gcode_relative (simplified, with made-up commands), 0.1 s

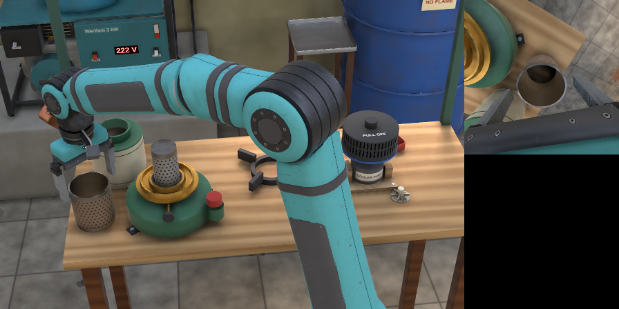R 680 287 822, 0 0 -100, -29 96 0, 109. Camera -520 509 1799, 71 -34 -62, -45 -89 -4

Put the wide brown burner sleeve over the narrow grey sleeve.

G91 G1 X-0.2 Y0.2 Z-6.3
